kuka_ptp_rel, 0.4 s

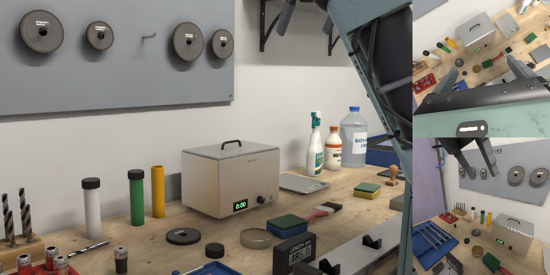R joints 27 34 -131 92 -129 -79 -45, 51 -513 1412, -25 -58 -78, -94 33 6, 110. Torso joints 691. Camera 769 -9 1311, -64 -75 -16, -76 65 0

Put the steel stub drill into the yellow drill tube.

PTP_REL {A1 0.74, A2 1.20, A3 1.45, A4 0.51, A5 0.08, A6 -0.21, A7 2.40}
GRIP(102.0)
